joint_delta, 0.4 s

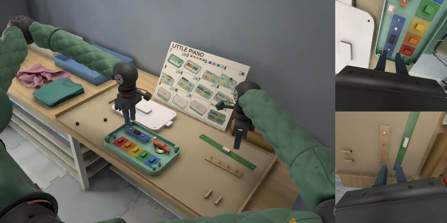R joints 114 52 -111 107 102 -84 117, 755 -290 119, 0 0 -100, 92 40 0, 23. L joints 111 44 -106 126 -79 80 -3, 602 116 100, 0 0 -100, -99 -15 0, 24. Torso joints 460. Camera 32 -596 802, 60 54 -59, 67 -74 1

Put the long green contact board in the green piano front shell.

R489451486466503529669504 L537618477545510527596499
